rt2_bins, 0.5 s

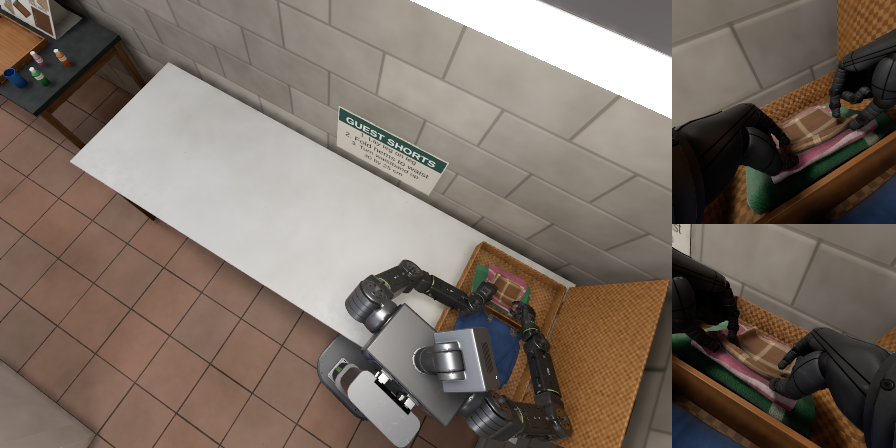R 552 -241 65, 18 43 -88, 92 25 31, 7, tips 12 25 105, 13 54 105, 5 36 61, -8 34 53, -18 33 48. L 535 -148 67, 32 -35 -88, -95 -9 -31, 8, tips 13 -25 104, 13 -54 106, 6 -37 61, -8 -33 53, -18 -32 48. Base. Camera -115 191 1583, 27 21 -94, 68 -73 3

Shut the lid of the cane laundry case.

0 131 129 151 126 137 129 205 128 129 128 128 127 128 128 128 129 128 128 129 128 128 129 132 128 151 127 137 128 204 128 127 128 128 130 128 128 128 128 128 127 129 128 128 128 128 128 128
